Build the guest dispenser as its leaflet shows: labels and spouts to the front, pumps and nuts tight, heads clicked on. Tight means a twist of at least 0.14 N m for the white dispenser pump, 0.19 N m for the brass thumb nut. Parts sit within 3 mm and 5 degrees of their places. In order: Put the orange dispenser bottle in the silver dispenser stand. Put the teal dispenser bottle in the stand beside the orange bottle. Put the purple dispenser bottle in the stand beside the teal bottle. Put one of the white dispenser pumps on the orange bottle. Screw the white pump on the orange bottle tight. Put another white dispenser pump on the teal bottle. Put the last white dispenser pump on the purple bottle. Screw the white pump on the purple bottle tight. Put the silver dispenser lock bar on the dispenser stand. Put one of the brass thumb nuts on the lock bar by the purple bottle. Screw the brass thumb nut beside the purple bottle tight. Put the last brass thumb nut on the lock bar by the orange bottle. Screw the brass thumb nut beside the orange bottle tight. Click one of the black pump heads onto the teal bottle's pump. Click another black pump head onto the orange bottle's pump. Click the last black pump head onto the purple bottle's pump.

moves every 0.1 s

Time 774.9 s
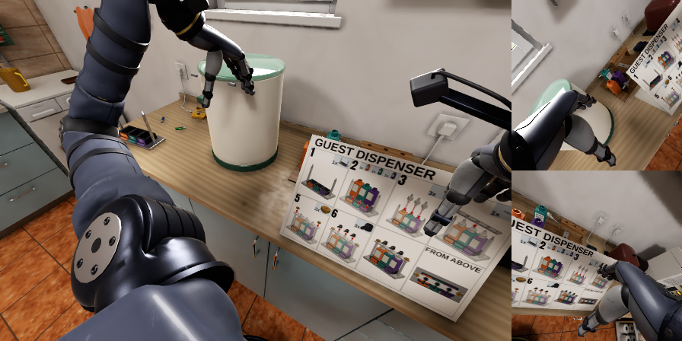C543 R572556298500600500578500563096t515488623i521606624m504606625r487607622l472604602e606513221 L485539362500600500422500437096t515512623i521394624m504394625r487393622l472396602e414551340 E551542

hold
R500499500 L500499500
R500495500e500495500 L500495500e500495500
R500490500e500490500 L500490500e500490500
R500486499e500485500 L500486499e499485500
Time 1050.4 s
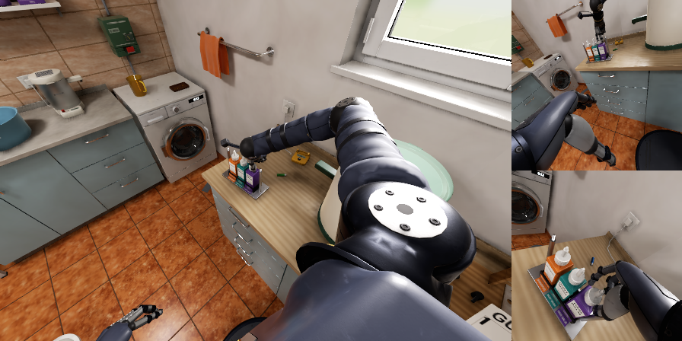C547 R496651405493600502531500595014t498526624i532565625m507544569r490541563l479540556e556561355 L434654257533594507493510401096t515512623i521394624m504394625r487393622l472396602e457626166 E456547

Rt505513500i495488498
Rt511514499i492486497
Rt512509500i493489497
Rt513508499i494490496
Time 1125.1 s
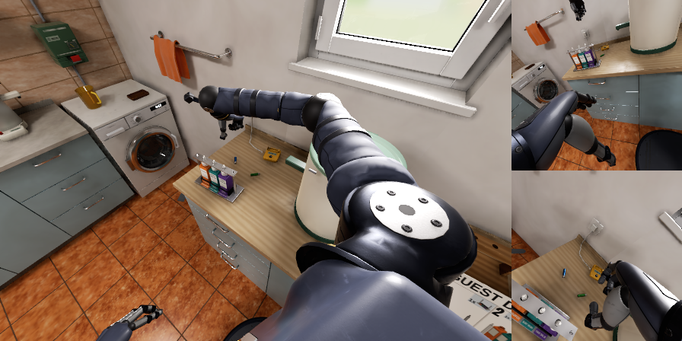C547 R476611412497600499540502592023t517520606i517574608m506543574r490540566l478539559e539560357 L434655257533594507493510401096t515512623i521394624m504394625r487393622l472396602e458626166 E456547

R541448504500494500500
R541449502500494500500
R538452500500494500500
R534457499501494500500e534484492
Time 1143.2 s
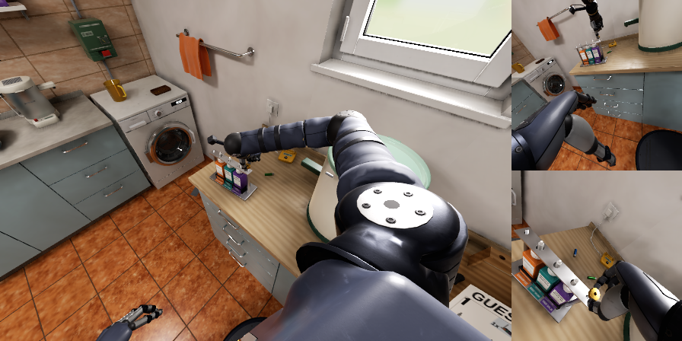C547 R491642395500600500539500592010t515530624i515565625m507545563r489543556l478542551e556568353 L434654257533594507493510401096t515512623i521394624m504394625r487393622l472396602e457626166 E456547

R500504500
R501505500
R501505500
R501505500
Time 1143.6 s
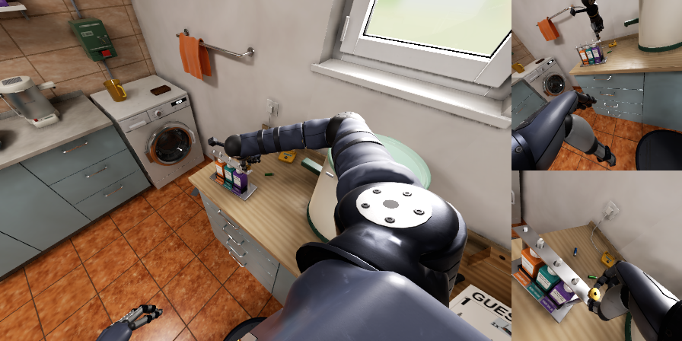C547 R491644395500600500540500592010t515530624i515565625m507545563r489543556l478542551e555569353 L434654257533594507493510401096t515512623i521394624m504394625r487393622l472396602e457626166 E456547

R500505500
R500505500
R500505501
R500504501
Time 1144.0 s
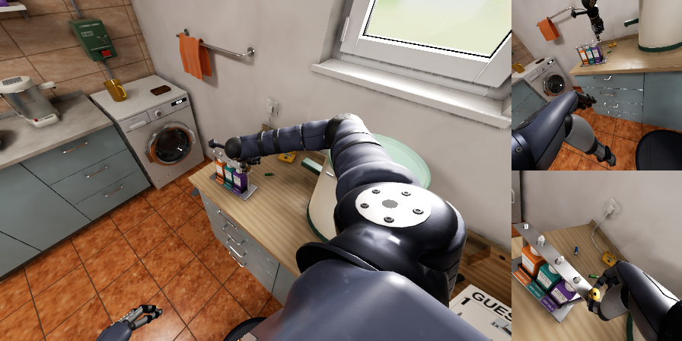C547 R491646395500600500540500592010t515529624i515564625m507545563r489543556l478542551e555570353 L434654257533594507493510401096t515512623i521394624m504394625r487393622l472396602e457626166 E456547

R500503500
hold
hold
Rt501510498i502491498
Rt500500499i500501500m500500502r500499501l500500501
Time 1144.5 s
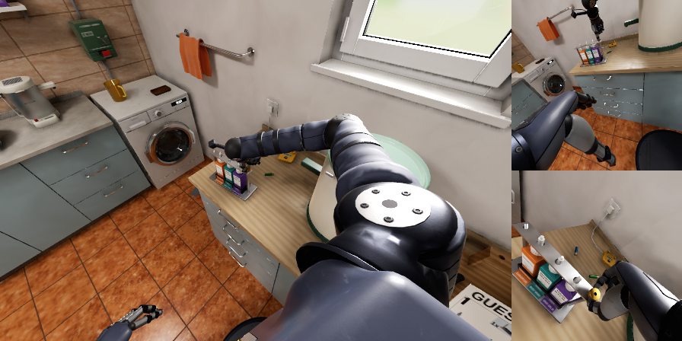C547 R491646396500600500540500592010t516529624i515564625m507545563r489543556l478542551e555571353 L434654257533594507493510401096t515512623i521394624m504394625r487393622l472396602e457626166 E456547

Rt500495500i500505500m500500503r500499502l500499502
Rt496496500i503504500r500499503
Rt490499500i509501500m500500502l501499502
Rt486504500i514496500m500500502r500500502l501500502
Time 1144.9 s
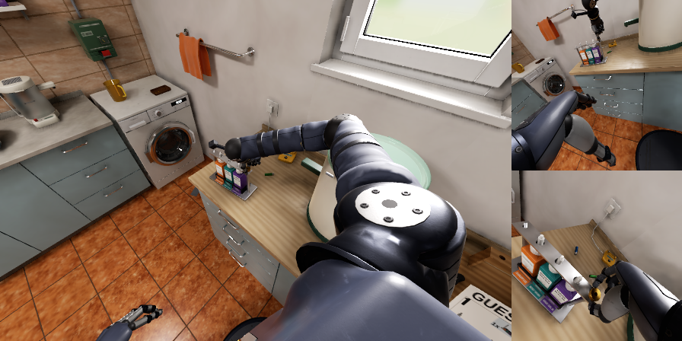C547 R491647395500600500540500592016t511526624i519568625m507545566r490542559l478541553e555571353 L434654257533594507493510401096t515512623i521394624m504394625r487393622l472396602e457626166 E456547

Rt487507500i512493500
Rt494508500i505492499m500500502r500500501
R500500500t502510500i498491499r500500501l500500501
Rt508511499i494489497
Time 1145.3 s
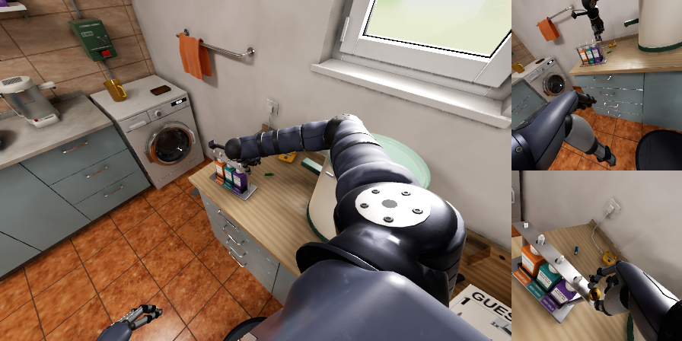C547 R491647395500600500540500592001t501535624i529558624m507545568r490542560l478541555e555571353 L434654257533594507493510401096t515512623i521394624m504394625r487393622l472396602e457626166 E456547

Rt511507500i495492498
hold
Rt510506499i496494498m500500501
Rt510507498i495493497r500500501
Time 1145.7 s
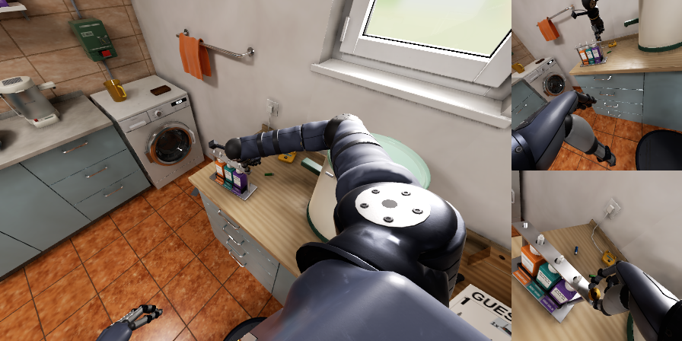C547 R491647395500600500540500592004t504533624i527559625m507545569r490542561l478541555e554571353 L434654257533594507493510401096t515512623i521394624m504394625r487393622l472396602e457626166 E456547

Rt510507497i494493496l501500501
Rt511508497i494493496
Rt511509497i494493497
Rt511511497i495492497
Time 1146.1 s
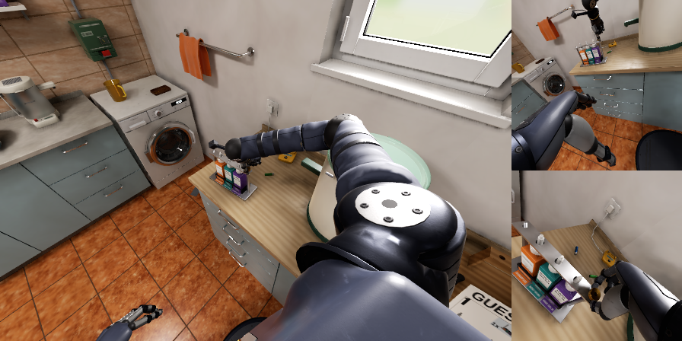C547 R491647395500600500540500592009t510530624i519562624m507545569r490542562l479541556e554571353 L434654257533594507493510401096t515512623i521394624m504394625r487393622l472396602e457626166 E456547

Ri496491497
Rt504500499i497501500
Rt503498499i499503500
Rt502496499i500505500
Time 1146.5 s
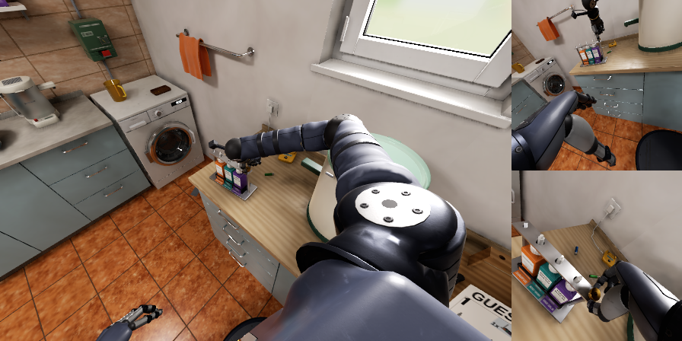C547 R491647395500600500540500592012t514528624i515565625m507545569r490542562l479541556e554571353 L434654257533594507493510401096t515512623i521394624m504394625r487393622l472396602e457626166 E456547

Rt499497500i502504500
Rt493499500i507502500
Rt487503500i512497500
Rt486507500i513494500
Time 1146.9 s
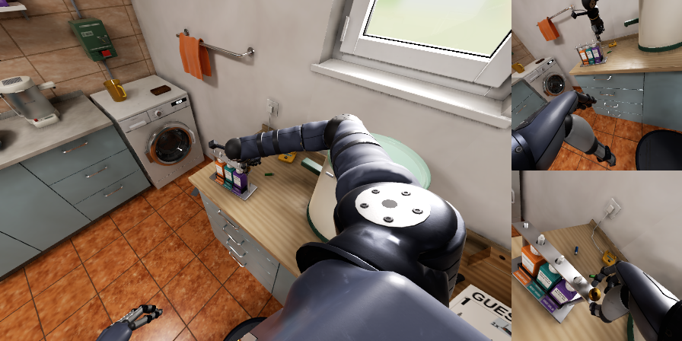C547 R491647395500600500540500592014t506527624i525567625m507545569r490542562l479541556e554571353 L434654257533594507493510401096t515512623i521394624m504394625r487393622l472396602e457626166 E456547

Rt491508500i508493500
Rt499509500i501492499
Rt506511499i495489498
Rt509511499i494489497
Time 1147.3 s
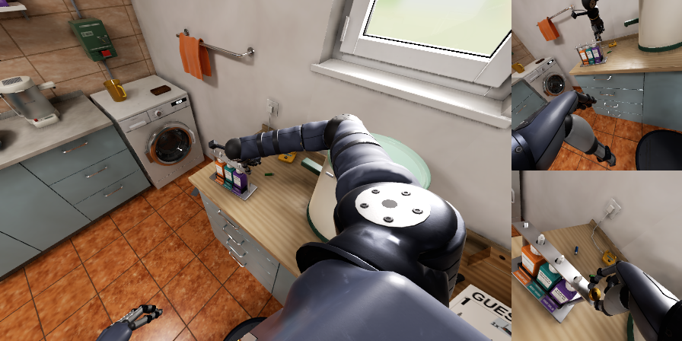C547 R491647395500600500540500592002t501535624i528558624m507545569r490542562l479541556e554571353 L434654257533594507493510401096t515512623i521394624m504394625r487393622l472396602e457626166 E456547

Rt510507500i496493498
Rt510507499i496494497
Rt511507498i495494497
Rt511507498i494494497
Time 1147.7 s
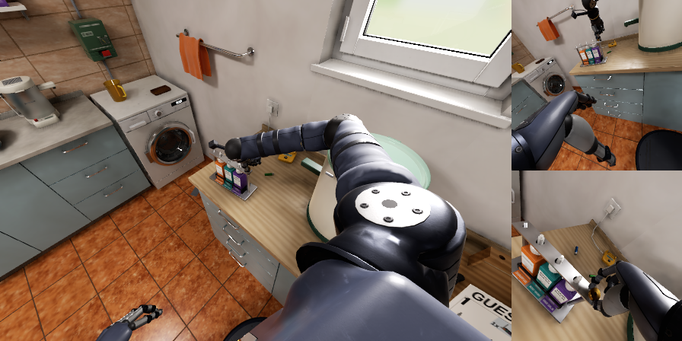C547 R491647395500600500540500592005t505533624i526560624m507545569r490542562l479541556e554571353 L434654257533594507493510401096t515512623i521394624m504394625r487393622l472396602e457626166 E456547

Rt511508497i494493497
Rt511509497i494492497
Rt511510497i495492497
Ri496491497
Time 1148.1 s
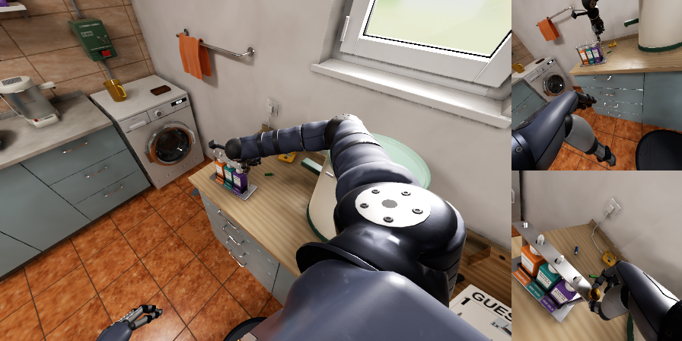C547 R491647395500600500540500592010t512529624i518563625m507545569r490542562l479541556e554571353 L434654257533594507493510401096t515512623i521394624m504394625r487393622l472396602e457626166 E456547

Rt508512496
Rt503500499i498502500
Rt501496500i499505500
Rt500496500i500505500
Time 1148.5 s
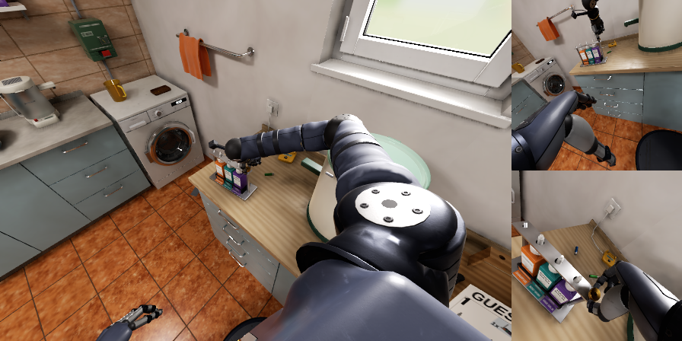C547 R491647395500600500540500592014t515527624i516566625m507545569r490542562l479541556e555571353 L434654257533594507493510401096t515512623i521394624m504394625r487393622l472396602e457626166 E456547

Rt495498500i504503500
Rt489502500i510499500
Rt486506500i514495500
Rt488507500i511494500
